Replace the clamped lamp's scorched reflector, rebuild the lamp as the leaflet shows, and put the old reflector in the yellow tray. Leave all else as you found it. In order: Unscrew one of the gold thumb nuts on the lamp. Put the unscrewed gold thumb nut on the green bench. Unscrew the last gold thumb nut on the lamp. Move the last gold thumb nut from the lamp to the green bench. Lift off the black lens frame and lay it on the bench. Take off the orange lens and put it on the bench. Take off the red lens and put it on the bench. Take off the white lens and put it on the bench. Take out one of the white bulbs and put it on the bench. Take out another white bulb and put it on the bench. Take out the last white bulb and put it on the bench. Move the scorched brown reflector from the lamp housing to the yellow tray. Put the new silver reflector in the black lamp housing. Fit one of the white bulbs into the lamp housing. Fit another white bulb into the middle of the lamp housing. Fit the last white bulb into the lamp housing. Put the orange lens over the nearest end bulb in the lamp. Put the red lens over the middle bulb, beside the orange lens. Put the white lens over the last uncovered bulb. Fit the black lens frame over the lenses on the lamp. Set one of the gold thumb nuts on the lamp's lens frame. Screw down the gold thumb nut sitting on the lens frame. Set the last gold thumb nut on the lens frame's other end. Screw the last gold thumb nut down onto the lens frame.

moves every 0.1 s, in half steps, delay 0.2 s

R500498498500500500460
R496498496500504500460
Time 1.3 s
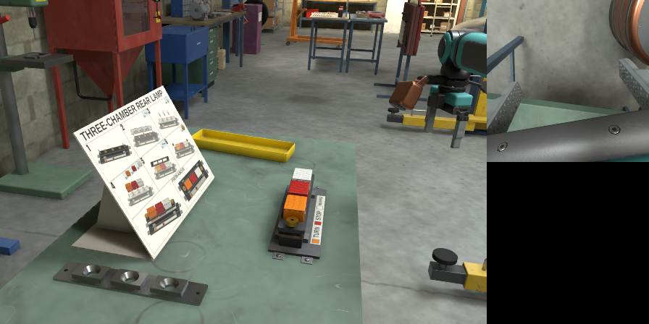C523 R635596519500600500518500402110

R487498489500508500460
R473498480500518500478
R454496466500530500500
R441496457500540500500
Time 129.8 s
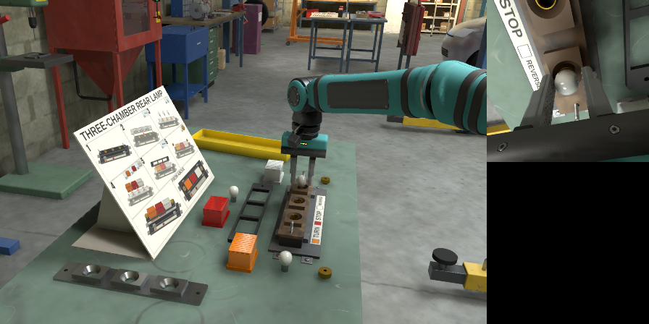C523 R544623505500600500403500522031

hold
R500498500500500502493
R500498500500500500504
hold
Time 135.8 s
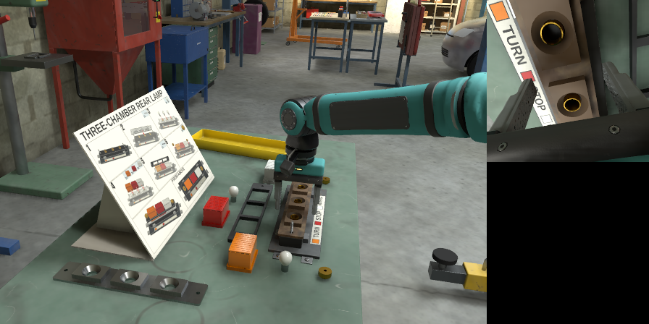C523 R538629478500600500403500522076

R502498498500500500460
R500498498500500500490
R500498498500500502490
R500498498500500502490
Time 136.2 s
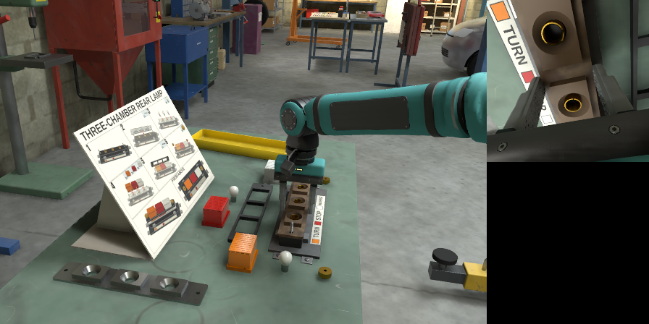C523 R538629478500600500403501522055

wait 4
R500484500
R500464500
R500428500
R500402506502498502500
R491404537502486502500
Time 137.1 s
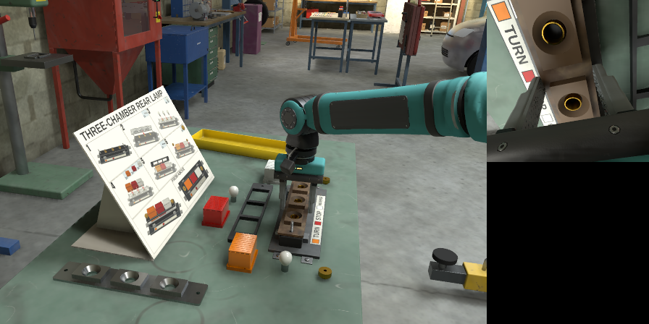C523 R538627478500600499403501522055

R482424577502472500500
R475454614500460500500
R471476634500454500500
R471490642500450500500
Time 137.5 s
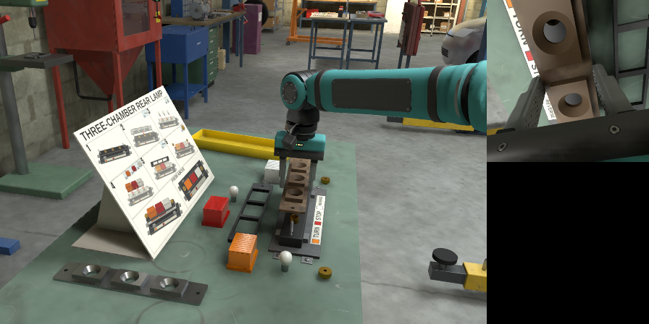C523 R536614483500600500401500517055

R470498646500450500500
R468502646502448500500
R468506648502450500500
R468508646502448500500
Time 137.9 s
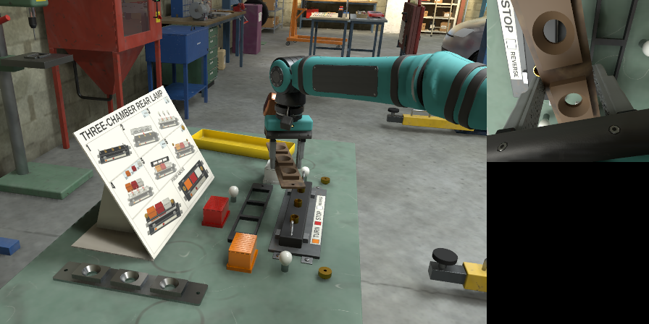C523 R532611502500600499400500494055

R468510648502450502500
R468510648500450502500
R468512648500450502500
R468514646500448500500
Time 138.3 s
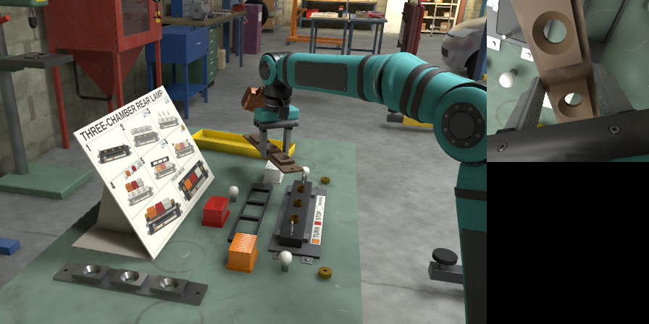C523 R527612525501600500406500466055

R468516646502448500500
R468516646502450500500
R468518646502450500500
R468520646500450500500
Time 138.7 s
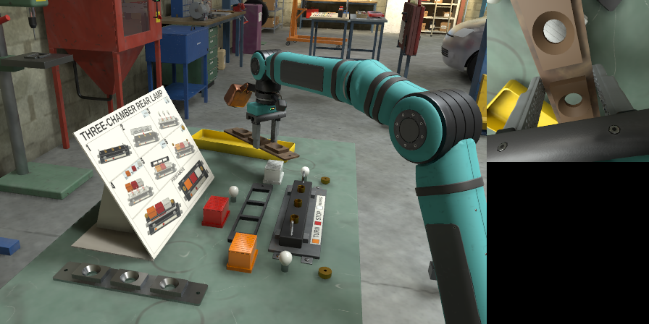C523 R521615552500600499422500438055

R469524644500450500500
R469526638500452500500
R472530626500456502500
R480530599502464502500
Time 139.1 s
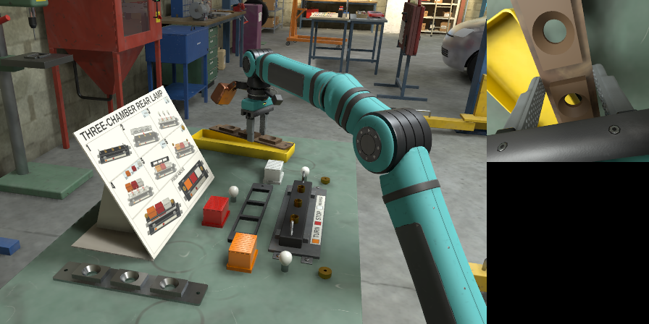C523 R516618576500600500442500418055

R487528569502476500500
R495516538502486500500
hold
hold
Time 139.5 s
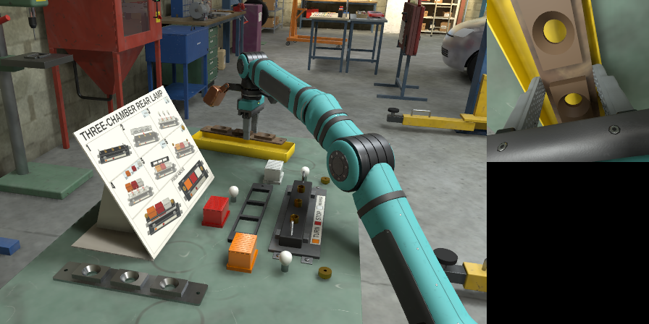C523 R512623594500600500461500408055

R502498500
hold
hold
R502510498
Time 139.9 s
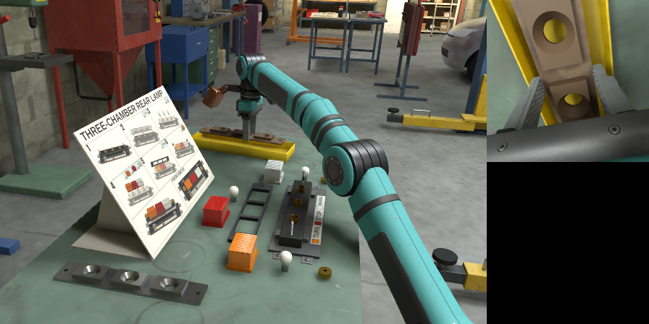C523 R511625596500600500463500407055

R502524498
R502544498
R502554498
R502550496
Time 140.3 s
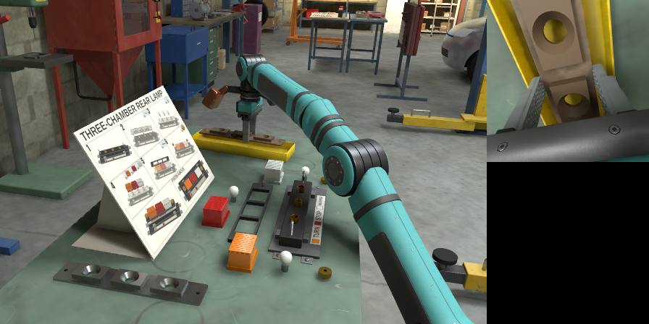C523 R511626596500600500463500407055

R502538498
R502524498
hold
hold
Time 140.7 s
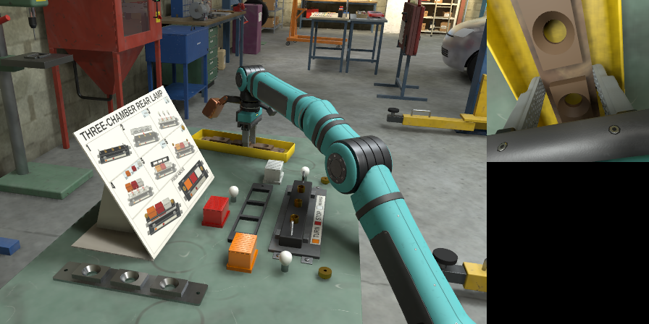C523 R511635596500600500463500407055

hold
hold
R502500498498500500511
hold
hold
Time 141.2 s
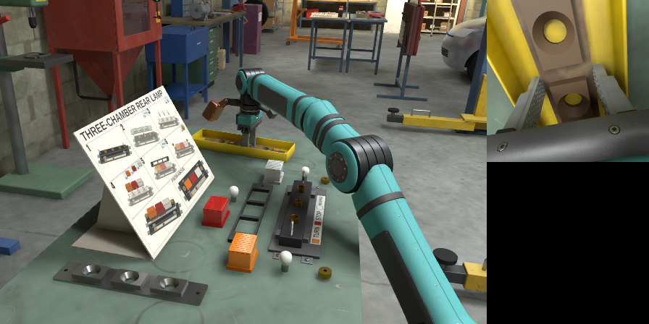C523 R511636596500600500463500407055

hold
R502488498
R502474498
R502446496
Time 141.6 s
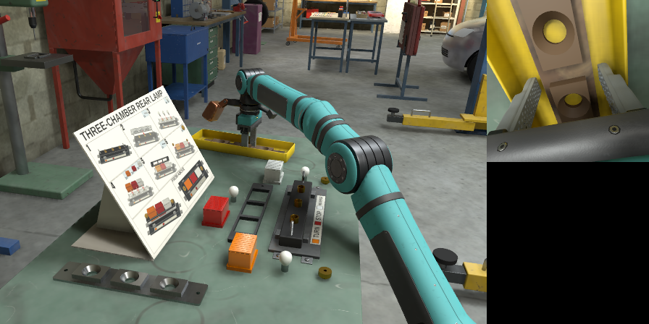C523 R511636596500600500463500407066

R503414490
R505396468
R507396432500498500500
R510404396500498500510
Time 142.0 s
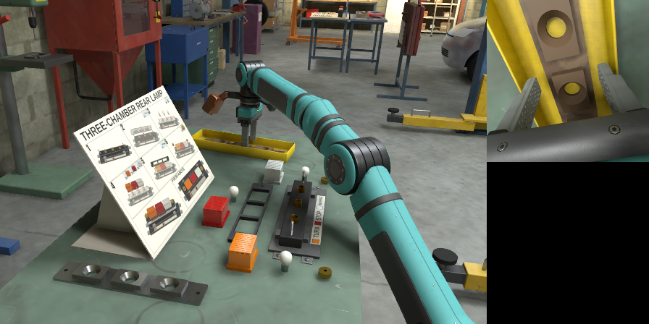C523 R511628595500600500463500407066

R512414375500496500500
R511424364
R509432360
R507436358500498502500
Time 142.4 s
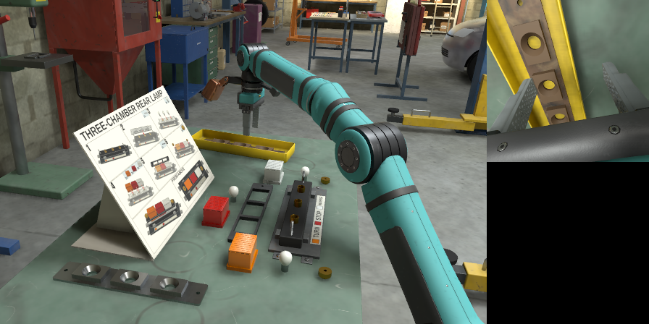C523 R512613580500600500465500406076

R507438358500498502500
R505440356500496500500
R503444356500496500500
R503446354
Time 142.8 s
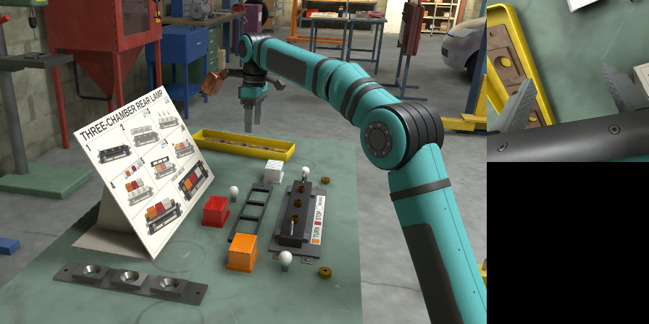C523 R513604558500600500466500406076

R501448354
R499448354500498500500
R497450353500496500500
R495454353
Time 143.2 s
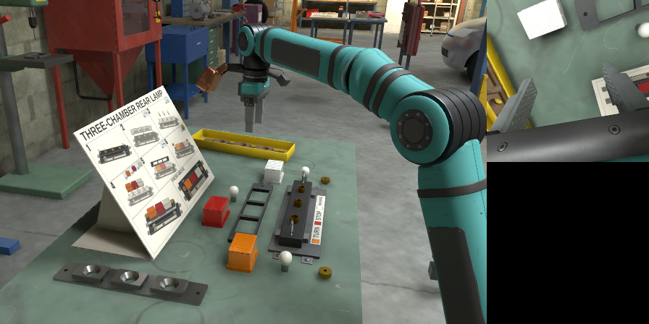C523 R513597538500600500467500406076

R496456351500496502500
R494460351
R492460351498496502500
R488464351
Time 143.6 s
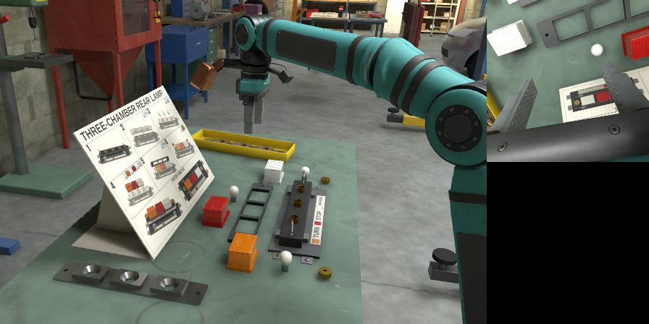C523 R511589512500600501469501405076

R486466350498496500500
R482470350
R480472350
R476476350500498500500
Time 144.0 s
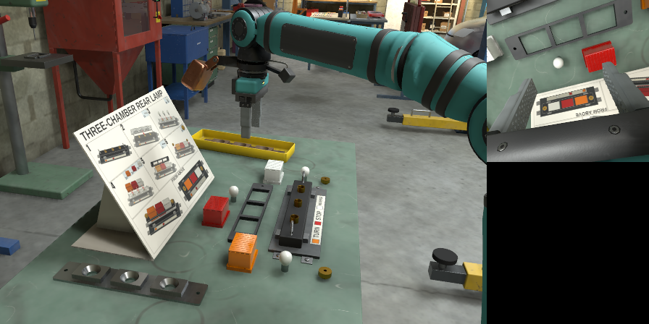C523 R509584489500600500471500404076

R472480349500496500500
R466484351
R461490353498496502500
R455494356
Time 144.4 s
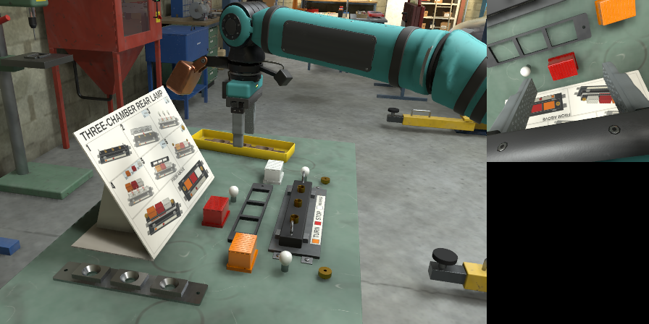C523 R504580465501600501473501404076

R447500357498496502500
R437508363
R426516368
R415528379498498500500
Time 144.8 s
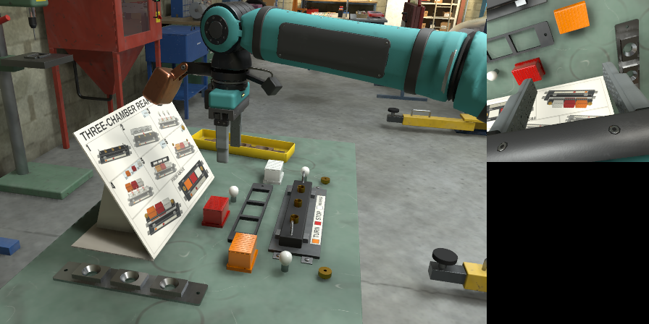C523 R497580443500600501474501403076

R404538392498498500500
R393552411498496500500
R387566433
R387582455
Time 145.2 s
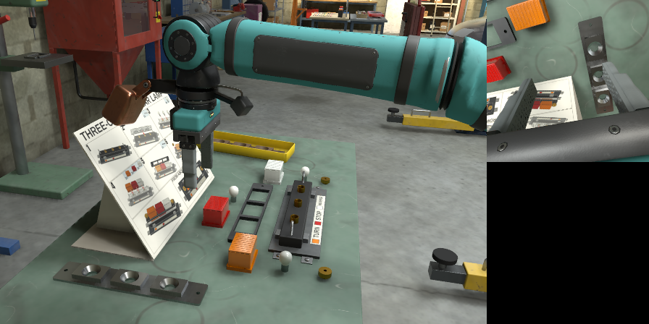C523 R483585424501600500476501403076

R394598476500498502500
R408614491
R424628500500498502500
R444634504
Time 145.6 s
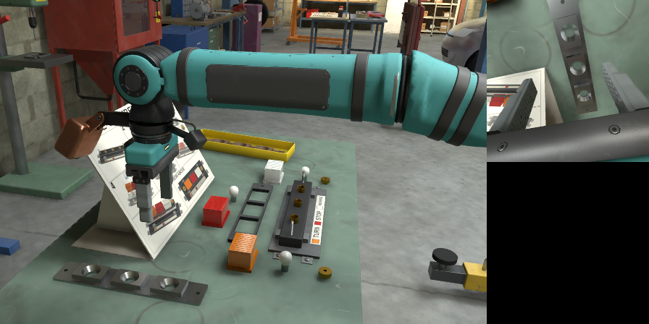C523 R465598417501600500477500403076

R462634503
R480618502
R492592501
R498562500
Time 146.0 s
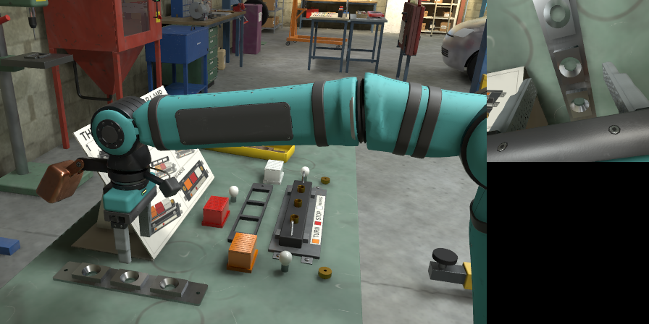C523 R456619418501600500478500402076

hold
hold
hold
hold
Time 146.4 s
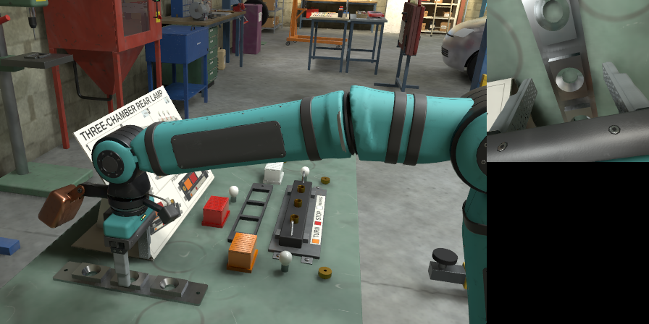C523 R455629418500600500478500402076

hold
R502512498
R504526498
R504538498
R504538498
